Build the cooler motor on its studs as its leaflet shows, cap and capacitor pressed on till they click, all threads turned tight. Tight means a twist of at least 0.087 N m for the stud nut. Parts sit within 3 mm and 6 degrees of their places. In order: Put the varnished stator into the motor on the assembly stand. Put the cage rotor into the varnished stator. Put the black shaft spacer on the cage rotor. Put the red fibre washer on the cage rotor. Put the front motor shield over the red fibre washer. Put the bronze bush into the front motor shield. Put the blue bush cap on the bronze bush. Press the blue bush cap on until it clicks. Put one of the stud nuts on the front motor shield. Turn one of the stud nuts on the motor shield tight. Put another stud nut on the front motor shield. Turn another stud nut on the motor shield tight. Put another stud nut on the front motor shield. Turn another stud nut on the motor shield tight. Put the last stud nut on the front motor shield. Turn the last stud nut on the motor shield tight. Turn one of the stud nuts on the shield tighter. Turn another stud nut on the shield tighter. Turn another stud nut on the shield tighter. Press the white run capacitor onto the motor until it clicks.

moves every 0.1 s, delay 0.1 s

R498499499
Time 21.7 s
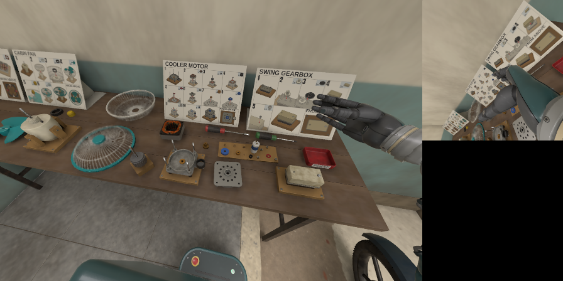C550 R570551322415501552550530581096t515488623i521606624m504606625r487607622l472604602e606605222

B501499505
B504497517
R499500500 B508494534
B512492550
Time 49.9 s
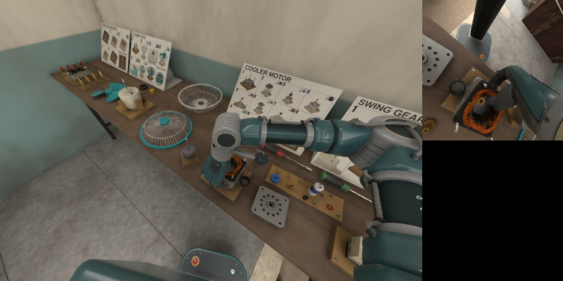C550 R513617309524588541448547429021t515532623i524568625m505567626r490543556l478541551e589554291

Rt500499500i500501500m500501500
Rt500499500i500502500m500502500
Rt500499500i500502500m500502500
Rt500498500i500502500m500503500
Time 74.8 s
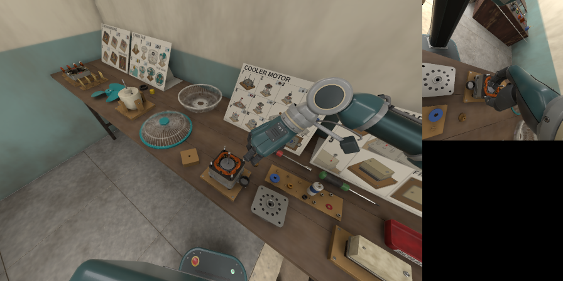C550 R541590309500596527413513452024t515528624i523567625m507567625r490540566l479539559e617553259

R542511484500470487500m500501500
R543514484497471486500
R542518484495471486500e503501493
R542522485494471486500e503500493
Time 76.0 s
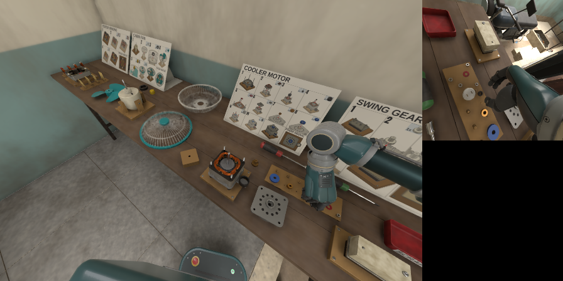C550 R586618293513597520503520402028t515525624i523568625m507568625r490540566l479539560e622559245

R502504498500499499500
hold
hold
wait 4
R503512505490500507500
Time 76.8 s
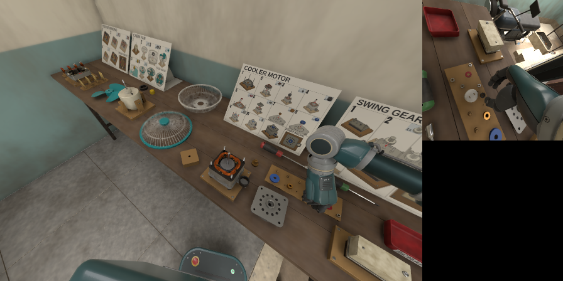C550 R587621292513597520506520402028t515525624i523568625m507568625r490540566l479539560e622560244

R507525510481500513500
R506527509484500510500
R502520503493500504500
R499511499498500501500e498501505
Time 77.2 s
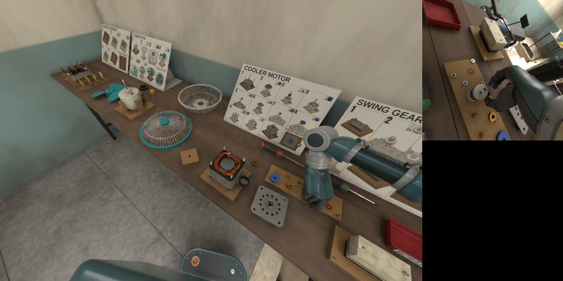C550 R589629294501600502505502400028t515525624i523568625m507568625r490540566l479539560e619564250

R499506498
hold
hold
hold
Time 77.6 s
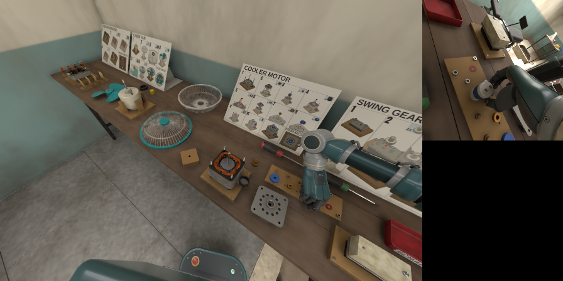C550 R590632294500600500505500400028t515525624i523568625m507568625r490540566l479539560e619564251

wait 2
R499502498i501500500
hold
R500502498
R500502498t500501501
Rt500501501
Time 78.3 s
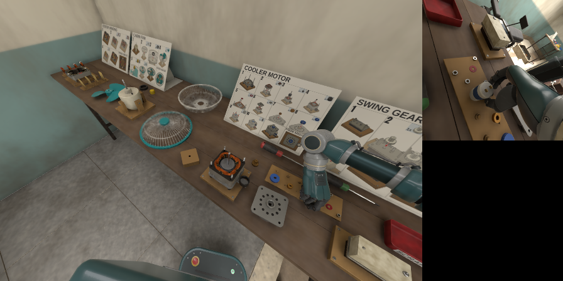C550 R590632294500600500505500400028t515525624i524568625m507568625r490540566l479539560e620564251

hold
Rt500504500i500497500m500498500
Rt500507499i499495500m500496500
hold
R499503498t500507499i500495500m500496500
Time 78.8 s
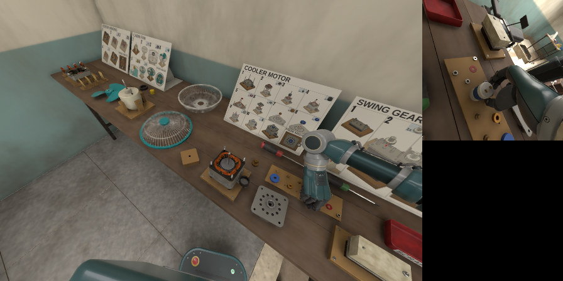C550 R590632294500600501505501400025t515526625i524566625m507566625r490540566l479539560e620564251

Ri500495500m500496500
Ri500495500m500496501
Rt501506500i500495500m500496501
Rt501506500i500495500m500495500
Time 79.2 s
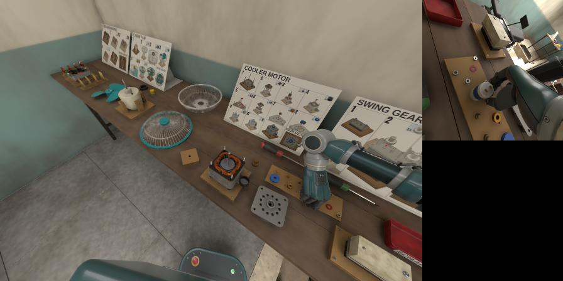C550 R590632294500600501505501400018t514528625i524560626m507561625r490540566l479539560e620564251

Rt501506500i500494500m500494500
Rt500508500i500494500m500494500
Rt500505499i500498500m500499499
Rt501509497i499499499m499497498r500500499l500501499
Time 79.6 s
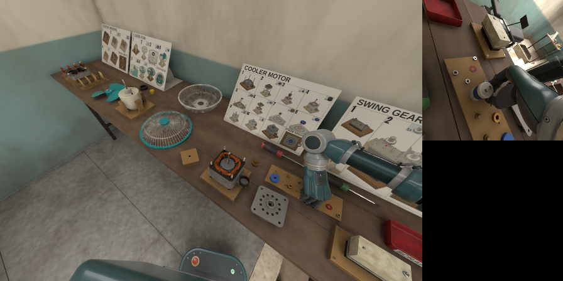C550 R590632294500600501505501400010t515530626i524554626m507557626r490540566l479539560e620564251

Rt501514496i499498498m499496497r500500497l501501498
Rt502515495i499496498m499494497l501501497
Rt501514496r500500497
Rt501514496m500494497r500500497l500500498
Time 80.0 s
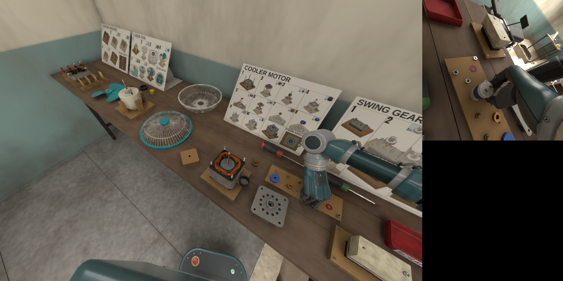C550 R590632294500600501505501400007t515532625i523553625m506557625r490540564l479540558e620564251

Ri499495498r500500497l500500498
Rr500500497l500500498
hold
R499501498r500501497l500501498
